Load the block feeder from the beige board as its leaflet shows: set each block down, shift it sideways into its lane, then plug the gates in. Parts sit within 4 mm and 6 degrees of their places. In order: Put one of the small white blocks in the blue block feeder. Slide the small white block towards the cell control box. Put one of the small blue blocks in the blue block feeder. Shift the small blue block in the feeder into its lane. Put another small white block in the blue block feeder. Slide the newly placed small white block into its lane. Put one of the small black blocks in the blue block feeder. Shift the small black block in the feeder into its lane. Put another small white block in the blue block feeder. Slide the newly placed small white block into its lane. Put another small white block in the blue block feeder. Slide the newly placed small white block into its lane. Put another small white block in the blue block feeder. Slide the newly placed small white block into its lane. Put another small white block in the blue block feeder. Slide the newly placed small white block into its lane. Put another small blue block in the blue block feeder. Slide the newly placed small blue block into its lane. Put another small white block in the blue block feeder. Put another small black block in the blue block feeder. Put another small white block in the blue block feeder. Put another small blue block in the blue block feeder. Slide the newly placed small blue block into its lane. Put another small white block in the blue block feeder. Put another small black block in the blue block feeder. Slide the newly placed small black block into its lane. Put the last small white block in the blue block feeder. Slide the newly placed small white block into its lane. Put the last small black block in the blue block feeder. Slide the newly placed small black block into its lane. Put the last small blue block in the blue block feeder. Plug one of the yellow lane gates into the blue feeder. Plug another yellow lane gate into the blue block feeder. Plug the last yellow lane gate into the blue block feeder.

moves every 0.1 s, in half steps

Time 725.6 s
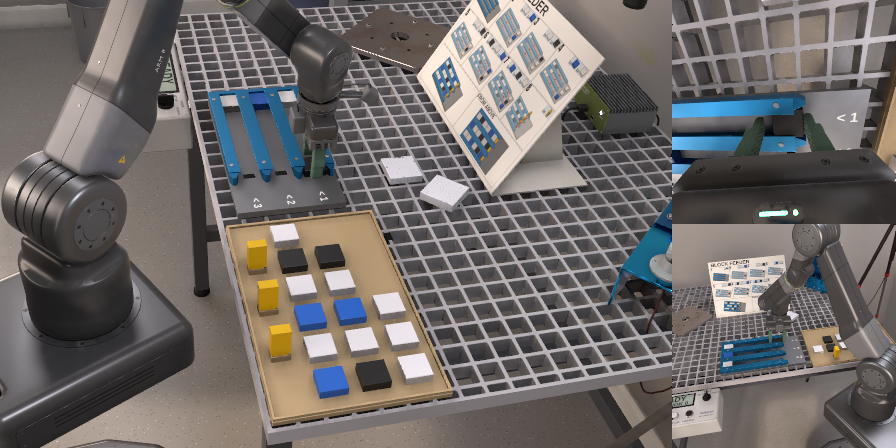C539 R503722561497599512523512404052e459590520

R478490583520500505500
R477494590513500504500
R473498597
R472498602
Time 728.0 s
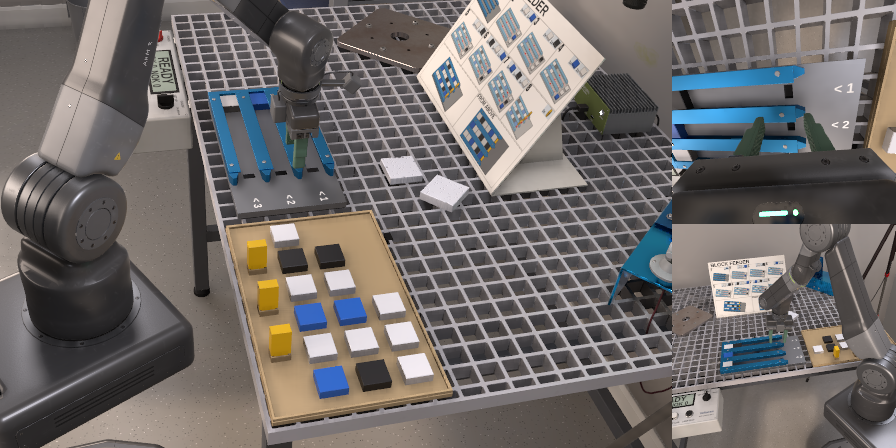C539 R495716556497599513523513404052e452584513

R505502388493500499500
R506502386
R506502386494500497500
R505500388493500499500
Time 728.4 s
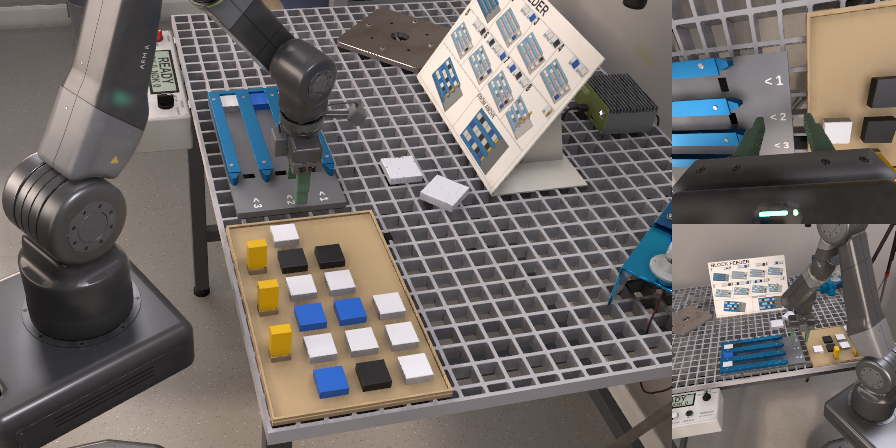C539 R496716531498600509524509403052e453580502

R505502388493500499500
R508502388493500499500
R508502388493500499500
R506502389494500497500
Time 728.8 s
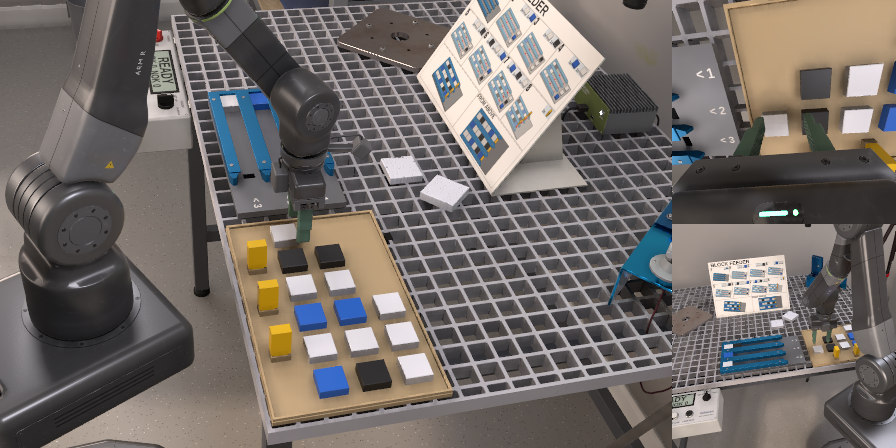C539 R498717510499600505524505403052e455577492

R505502391493500496500
R507502398
R504502422494500500500
R503502449
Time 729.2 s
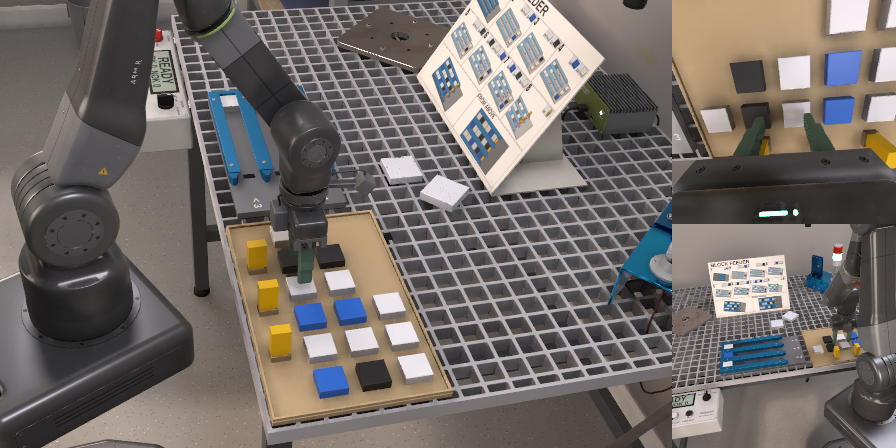C539 R499717486500600502524502403052e457576484

R502500477496500499500
hold
hold
R500500500
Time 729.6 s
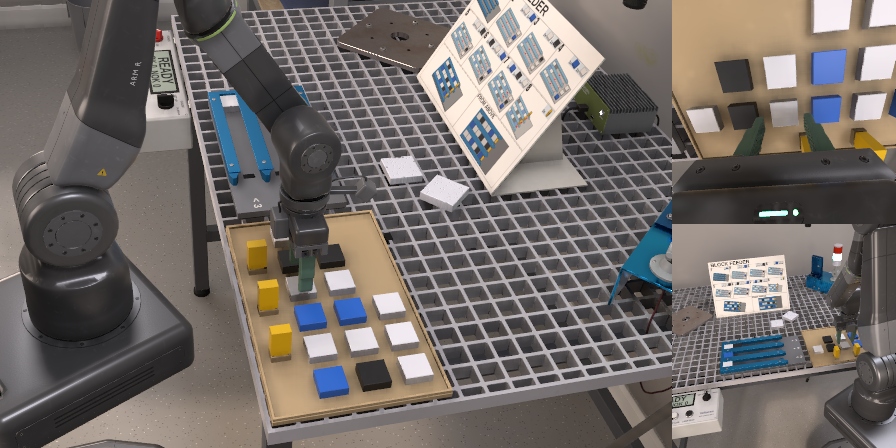C539 R499718483500600500524500403052e457576483

hold
hold
hold
R500500500
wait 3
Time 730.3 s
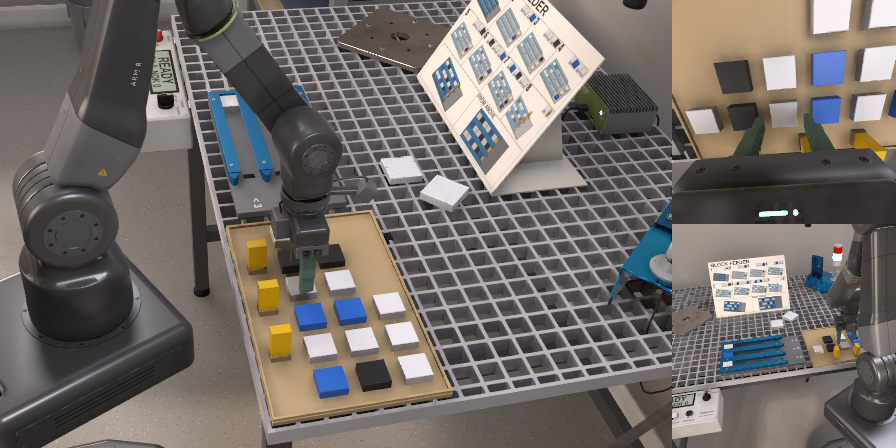C539 R499718483500600500524500403052e457576483

R500512500
R500524500
R499530499
R499526499
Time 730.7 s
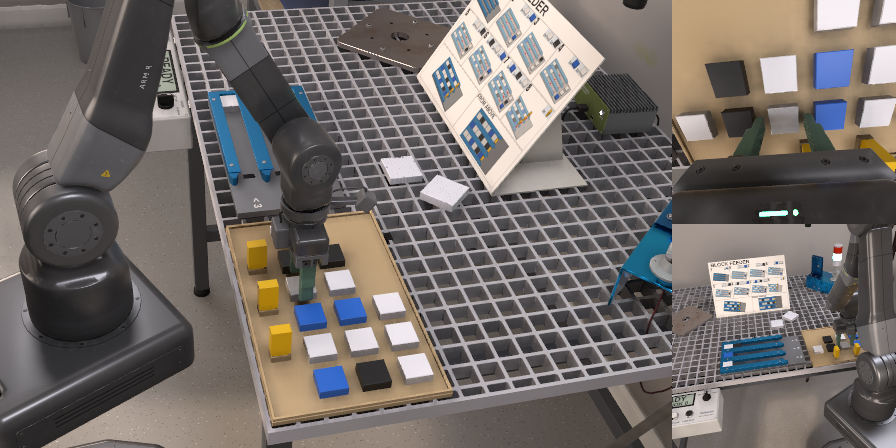C539 R499722483500600500524500403052e462579485

R500518500
R500510500
hold
R497500500
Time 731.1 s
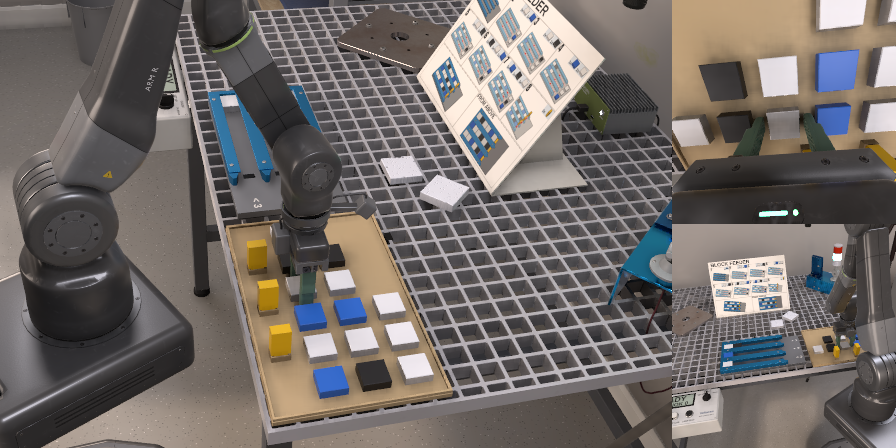C539 R500725483500600500524500403052e465580486

R497500500500500500460
R499500499500500500460
R500498500500500500460
hold
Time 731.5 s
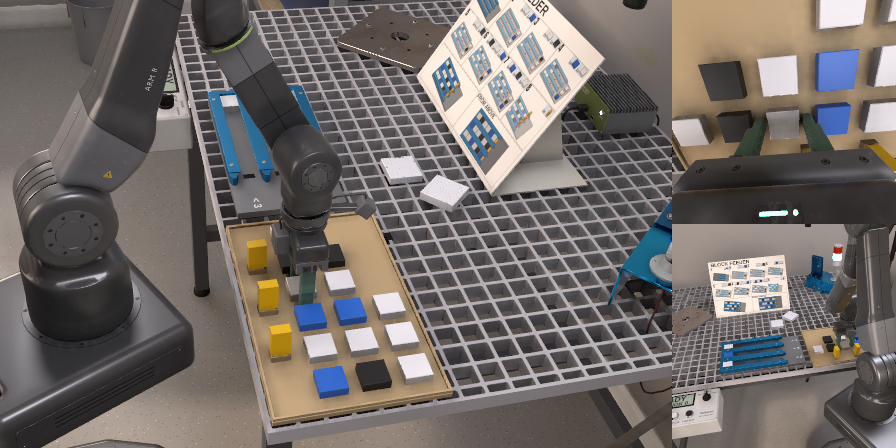C539 R500725483500600500524500403041e465580486

R499500501500500500460
R499500499500500500490
R499498499501500499490
R497486500501500499490
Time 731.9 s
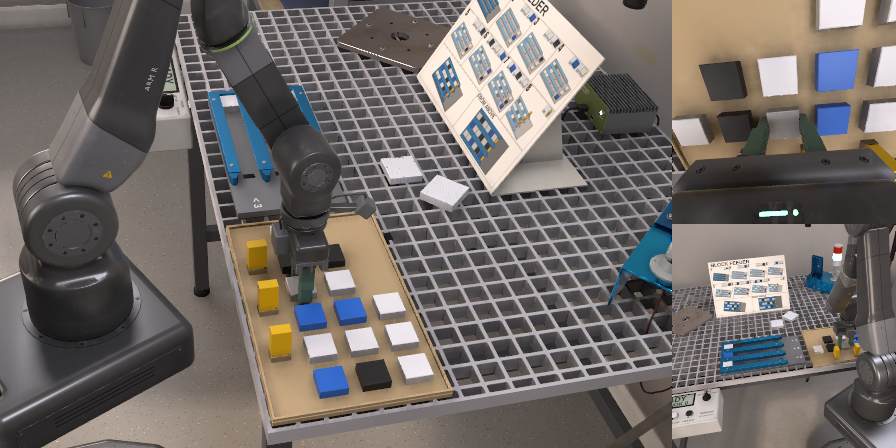C539 R500724483500600500524500403039e465580486

R497474503500500500500
R497468519
R495470538
R490480567
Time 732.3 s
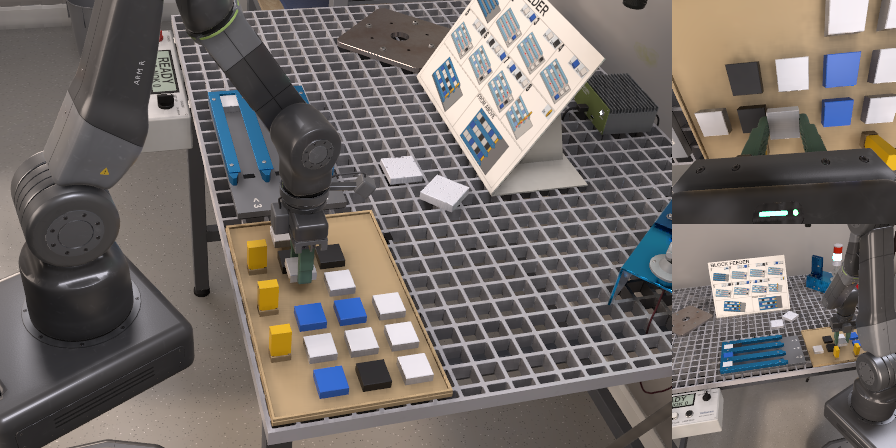C539 R499718489500600500524500403039e458577486

R488492590
R487498600
R489500601
R487500600
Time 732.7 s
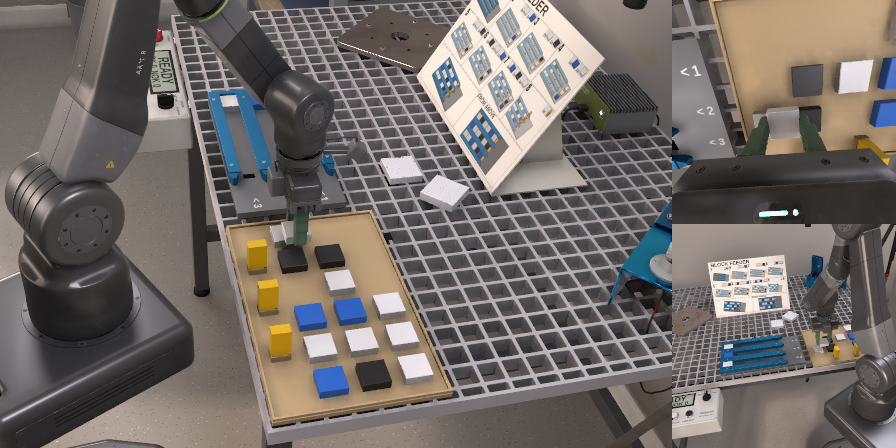C539 R497718510500600499524499403039e454578495

R489500601
R489500601
R487500600
R486506595
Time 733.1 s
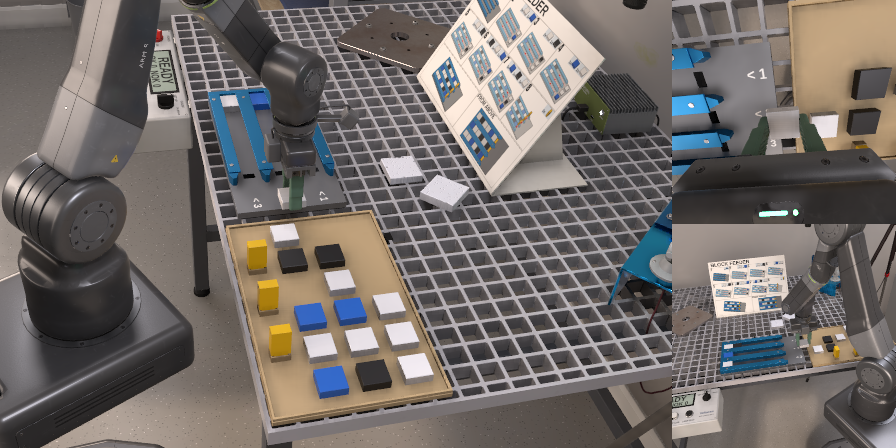C539 R494718529500600499524499403039e452580505

R485510587
R489512566
R490510540
R495506517
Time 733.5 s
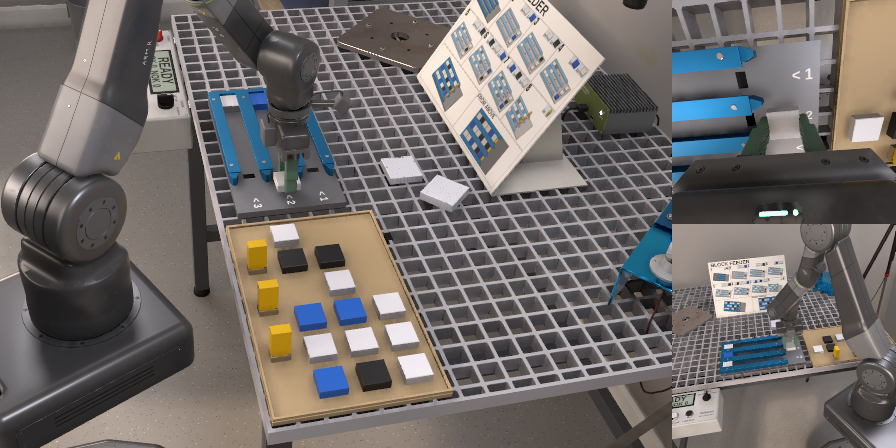C539 R492721544500600500524500403039e452584513

hold
hold
hold
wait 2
R498498496
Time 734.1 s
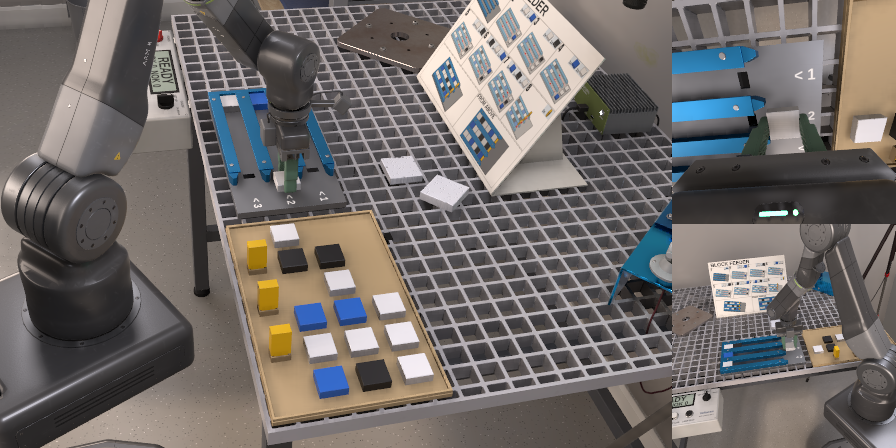C539 R492721545500600500524500403039e452584514

hold
hold
R499498499
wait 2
R500506500
R500512500
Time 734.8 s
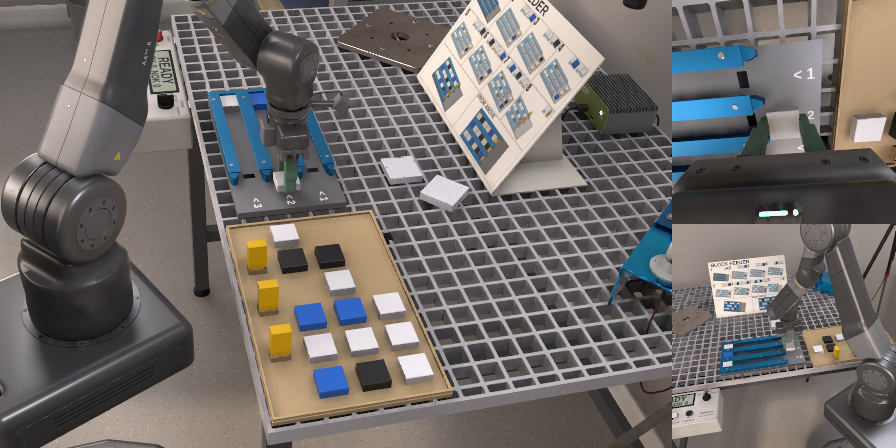C539 R492721544500600500524500403039e452584514

R500510500
R499506499500500500513
hold
R499500499
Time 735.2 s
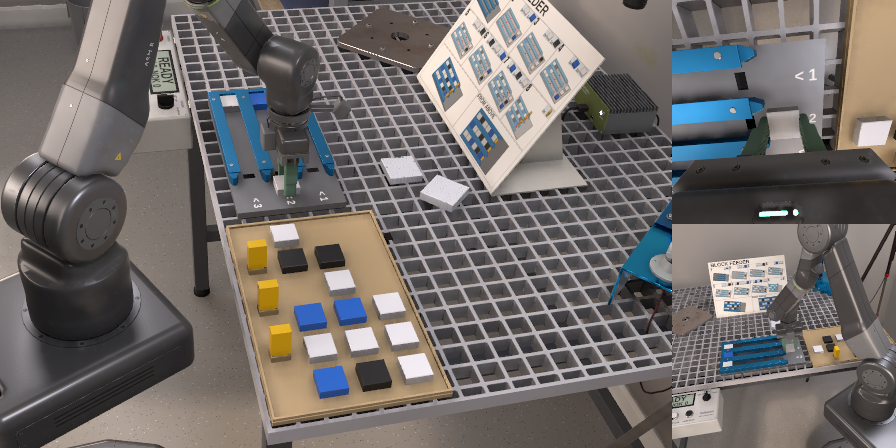C539 R492723545500600500524500403039e453585515

hold
hold
hold
R499498501
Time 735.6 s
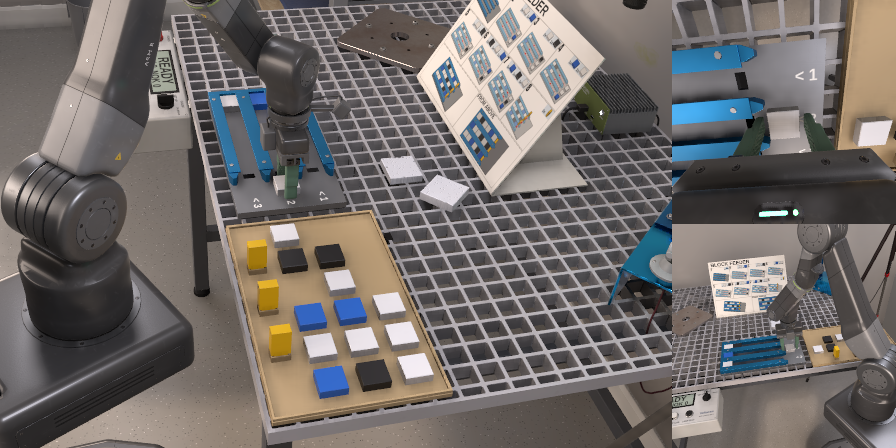C539 R492723545500600500524500403052e453585516

R496498513504500501500
R491496530511500502500
R483494557519500503500
R477490582524500506500
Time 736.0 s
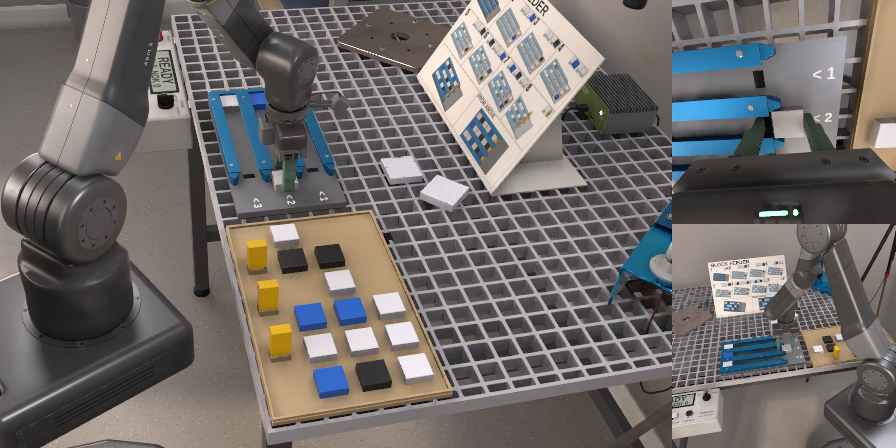C539 R490722552499600507524508403052e452586516

R477490587526500507500
R480490582524500506500
R477492585517500505500
R474494593509500502500
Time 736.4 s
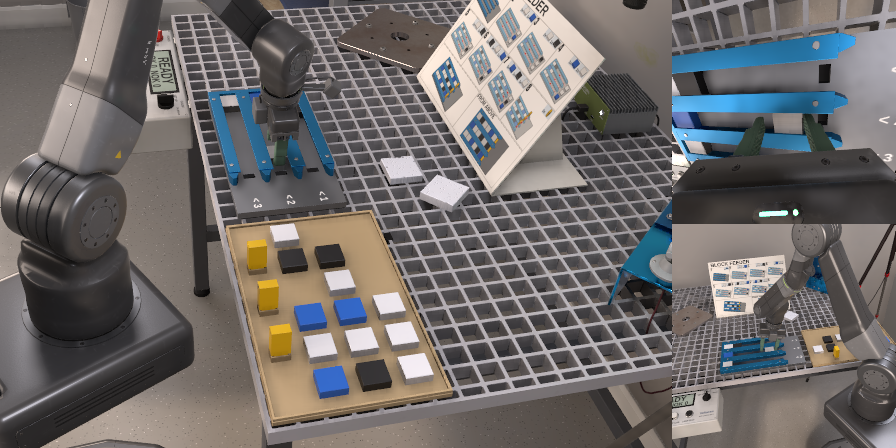C539 R485721571494597523523524406052e450587520

R475498602504500501500
R472498605
R473498600
R476498589
